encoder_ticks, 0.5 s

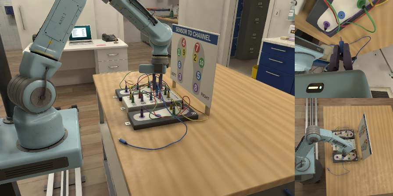R joints -32 30 -33 109 -11 61 99, 505 26 161, -10 -20 -97, 90 -44 0, 10. Torso joints 515. Base. Camera 204 -741 480, 29 87 -41, 95 -32 0
1681,2389,1675,3289,1927,2737,3169,10,515,0,0,2048

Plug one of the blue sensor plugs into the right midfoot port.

1626,2568,1632,3193,1855,2862,3281,0,515,0,0,2048
